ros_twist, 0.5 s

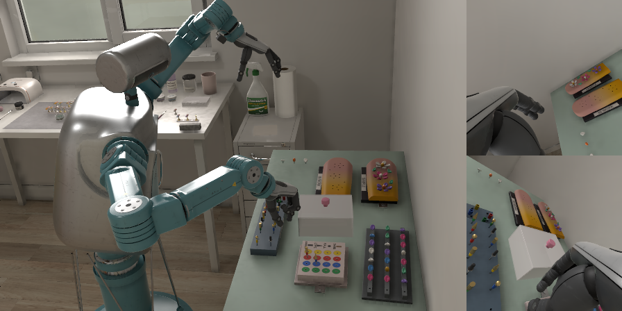R 513 -341 92, 5 2 -100, 89 46 6, 5, tips 15 32 125, 16 61 125, 7 44 74. L 521 84 337, 0 0 -100, -100 0 0, 96, tips 15 12 123, 21 -106 124, 4 -106 125. Base. Camera 340 -1501 879, 4 89 -45, 99 -10 -9

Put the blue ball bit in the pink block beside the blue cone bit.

right_twist: {linear: {x: -0.040, y: 0.077, z: 0.001}, angular: {x: 0.00, y: 0.00, z: 0.00}}
right_gripper: {position: 0.005}
right_thumb: {thumb_x: 0.000, thumb_y: 0.000, thumb_z: 0.000}
right_index: {index_x: 0.000, index_y: 0.000, index_z: 0.000}
right_middle: {middle_x: 0.000, middle_y: 0.000, middle_z: 0.000}
left_twist: {linear: {x: 0.000, y: 0.000, z: 0.000}, angular: {x: 0.00, y: 0.00, z: 0.00}}
left_gripper: {position: 0.096}
left_thumb: {thumb_x: 0.000, thumb_y: 0.000, thumb_z: 0.000}
left_index: {index_x: 0.000, index_y: 0.000, index_z: 0.000}
left_middle: {middle_x: 0.000, middle_y: 0.000, middle_z: 0.000}
cmd_vel: {linear: {x: 0.000, y: 0.000}, angular: {z: 0.000}}
